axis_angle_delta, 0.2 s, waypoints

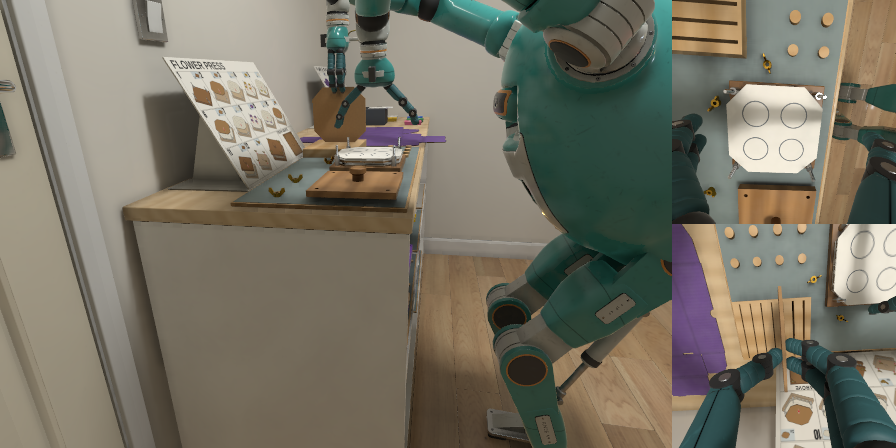R 559 -215 991, 1 0 -100, 0 100 0, 0, tips 0 -9 145, 12 9 147, -12 8 147. L 436 -58 908, -1 -13 -99, -100 -1 1, 126, tips 0 91 135, 12 -90 136, -12 -90 136. Base. Camera 294 923 1016, 23 -91 -34, -97 -23 -4

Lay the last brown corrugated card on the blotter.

right position: -9.2 -0.1 3.0; rotation: 1.00 0.03 0.01 9.2; gripper: 0.0; thumb: 0.0 0.3 -0.1; index: 0.0 -0.2 0.0; middle: 0.0 -0.3 0.0
left position: -3.2 -3.8 8.0; rotation: -1.00 -0.02 0.00 31.3; thumb: 0.0 0.0 0.0; index: 0.0 0.0 -0.1; middle: 0.0 0.1 0.0
base: -0.1 0.0 0.0
